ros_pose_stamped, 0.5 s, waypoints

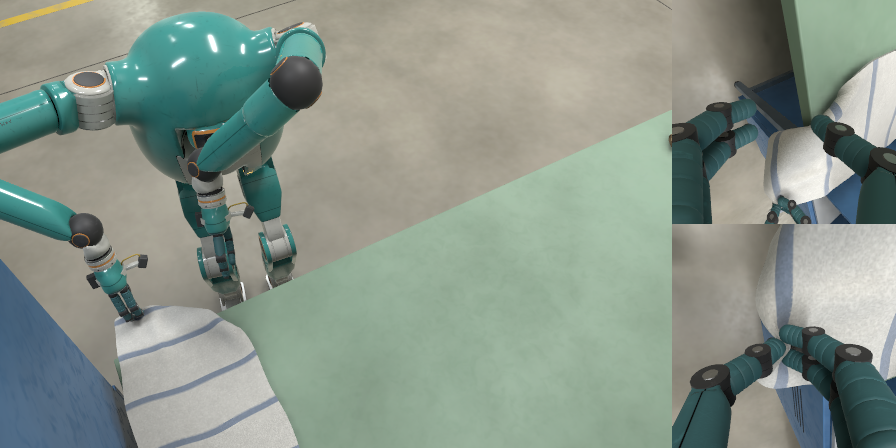R 420 -275 797, 32 11 -94, 94 11 33, 0, tips 0 -7 146, 12 4 146, -12 5 147. L 407 -51 858, 51 -7 -86, 85 -12 52, 44, tips 0 31 145, 12 -30 147, -12 -29 146. Base. Camera 1186 2 1971, -58 15 -80, 30 95 -4
right_pose: {position: {x: 0.4201, y: -0.2745, z: 0.7972}, orientation: {x: 0.651, y: 0.739, z: 0.150, w: 0.087}}
right_gripper: {position: 0.0000}
right_thumb: {thumb_x: 0.0000, thumb_y: -0.0072, thumb_z: 0.1455}
right_index: {index_x: 0.0115, index_y: 0.0044, index_z: 0.1464}
right_middle: {middle_x: -0.0115, middle_y: 0.0047, middle_z: 0.1471}
left_pose: {position: {x: 0.4068, y: -0.0512, z: 0.8579}, orientation: {x: 0.726, y: 0.633, z: 0.176, w: 0.201}}
left_gripper: {position: 0.0441}
left_thumb: {thumb_x: 0.0000, thumb_y: 0.0312, thumb_z: 0.1452}
left_index: {index_x: 0.0115, index_y: -0.0304, index_z: 0.1466}
left_middle: {middle_x: -0.0115, middle_y: -0.0295, middle_z: 0.1462}
base: {forward: 0.0000, left: 0.0000, turn_left: 0.000}

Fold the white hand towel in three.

right_pose: {position: {x: 0.4058, y: -0.2794, z: 0.7803}, orientation: {x: 0.650, y: 0.746, z: 0.117, w: 0.081}}
right_gripper: {position: 0.0003}
right_thumb: {thumb_x: 0.0000, thumb_y: 0.0228, thumb_z: 0.1258}
right_index: {index_x: 0.0115, index_y: -0.0173, index_z: 0.1340}
right_middle: {middle_x: -0.0115, middle_y: -0.0205, middle_z: 0.1324}
left_pose: {position: {x: 0.4167, y: -0.0372, z: 0.8816}, orientation: {x: 0.724, y: 0.659, z: 0.140, w: 0.152}}
left_gripper: {position: 0.0445}
left_thumb: {thumb_x: 0.0000, thumb_y: 0.0319, thumb_z: 0.1452}
left_index: {index_x: 0.0115, index_y: -0.0313, index_z: 0.1470}
left_middle: {middle_x: -0.0115, middle_y: -0.0295, middle_z: 0.1461}
